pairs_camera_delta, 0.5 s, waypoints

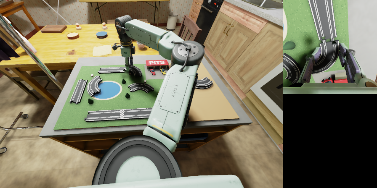R -84 -189 714, 0 61 79, 12 -78 61, 53. Base. Head -4 52. Camera 1329, 0 -61 -79

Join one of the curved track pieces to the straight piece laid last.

position x=-5 y=+5 z=+1 rotation rx=+0.0 ry=+0.0 rz=-0.1 grip=-5 | head pan=+0.1 tilt=+0.0
